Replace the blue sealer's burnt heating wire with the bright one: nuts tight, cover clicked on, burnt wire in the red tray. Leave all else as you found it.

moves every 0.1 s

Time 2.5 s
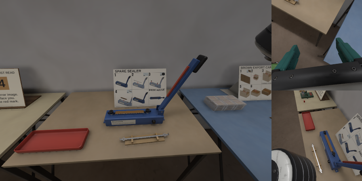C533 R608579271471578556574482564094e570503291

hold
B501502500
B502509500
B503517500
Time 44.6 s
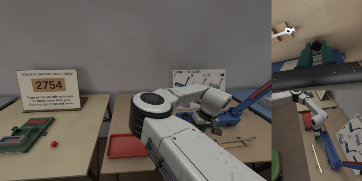C533 R582622322500600500400500506025e508547289

R500524500500514500500
R501514500500505500500
R500506499
R500501500
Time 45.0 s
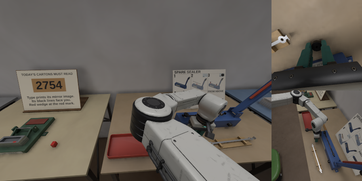C533 R582628322500600500401500515025e509551289

hold
hold
R500500500501500500515
hold
R500500500500500500500
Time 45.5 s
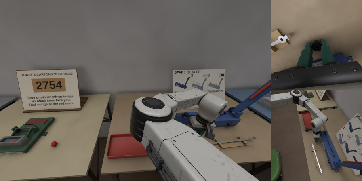C533 R582628322500600500401500515025e509551289

hold
hold
hold
hold
hold
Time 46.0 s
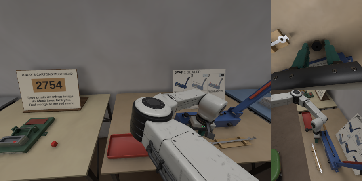C533 R582628322500600500401500515040e509551289

R500493500500502500500
R500481501500505500500
R499468505500516500500
R497459509500533500500e498475501
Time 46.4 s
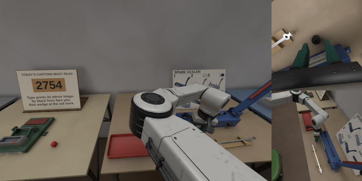C533 R582619324500600500405500532040e508547289

R495456515500545500500
R494458519500549500500
R493466525500549501500e504481502
R491475531500549501500e508485504
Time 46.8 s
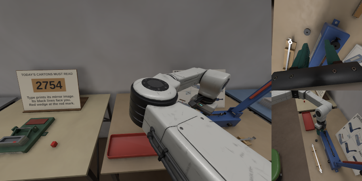C533 R579603333500600500449500586040e509538289

R490488533500544500500e508494504
R491503529500535500500
R494514520500523500500
R498519510500511500500
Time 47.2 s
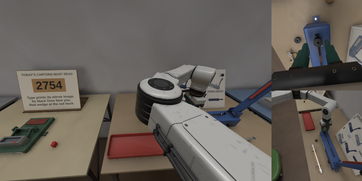C533 R576605344500600499491501600040e512539291

R499516503
R500508500
hold
hold
hold
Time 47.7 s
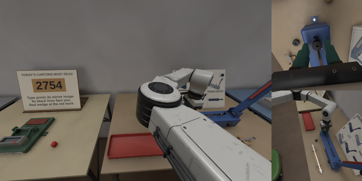C533 R576608344500600500492500600040e513541291

R500500500500500500460
hold
hold
R500500500
hold
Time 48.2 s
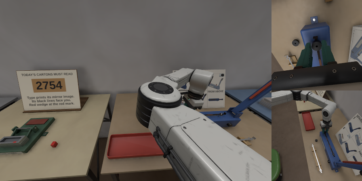C533 R576608344500600500492500600026e513541291

hold
hold
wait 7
R500500499500489500500
R500500499500466500500
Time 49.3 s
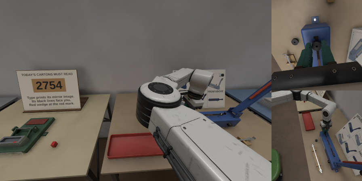C533 R576608344500600500480500598026e513542291

R500500499500447500500
R500500499500440500500e501495501
R500500499500439500500
R500500499500440500500e501496501
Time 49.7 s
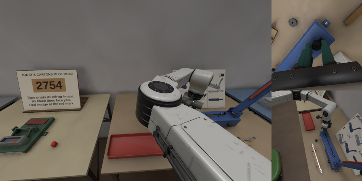C533 R576608344500600500412500548026e513541291

R500500499500440500500
R500500499500440500500e501498501
R500500499499440500500
R500500499499440500500e501498501
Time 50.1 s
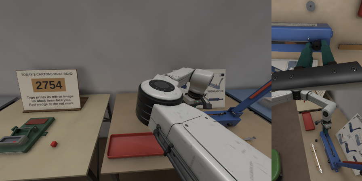C533 R576608344500600500407500463026e513540291

R500500499500439500500
R500500499500439500500
R500500499500440500500e499499500
R500500499500440499500
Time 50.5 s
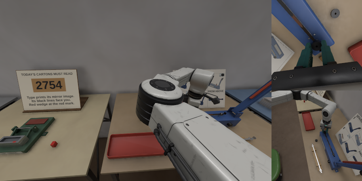C533 R576608344500600500470500405026e513539291

R500500499500440500500e499498500
R500500499500440500500
R500500499500451500500e500498501
R500500499500474500500
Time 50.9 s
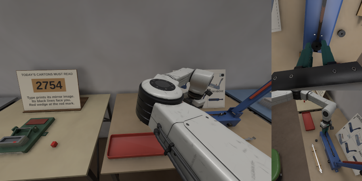C533 R576608344500600500544500410026e513540291

R500500499500492500500
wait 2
R500500499500500500510
R500500499500500500509
hold
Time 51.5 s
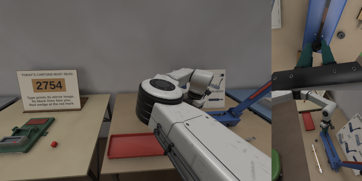C533 R576608344500600500547500412026e513539291

hold
hold
hold
R500499500500512500500
